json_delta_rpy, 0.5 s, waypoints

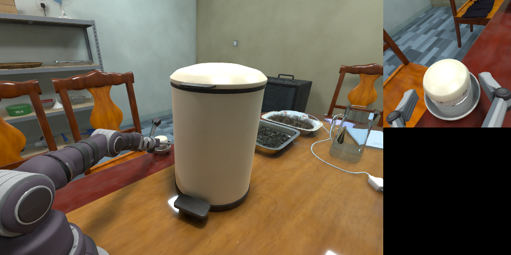R 400 346 58, 68 59 -43, 66 -76 0, 80. Camera 60 -269 422, 59 70 -40, 76 -65 0

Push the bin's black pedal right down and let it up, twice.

{"arm": {"position": {"x": -9.4, "y": -8.7, "z": 9.0}, "rotation": {"roll": -0.4, "pitch": 0.7, "yaw": 0.0}, "grip": 0.89}}
